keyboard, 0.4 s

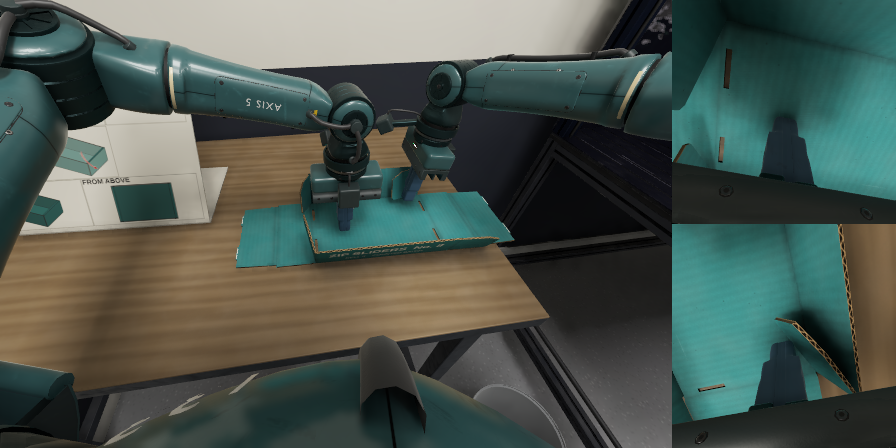R 147 348 427, -13 99 -2, -11 0 99, 0. L 16 362 358, 0 100 0, 99 0 11, 0. Base. Head 8 46. Camera 1177, 0 71 70, 100 0 0

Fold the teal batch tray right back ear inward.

R> d4 r50 s47 l1
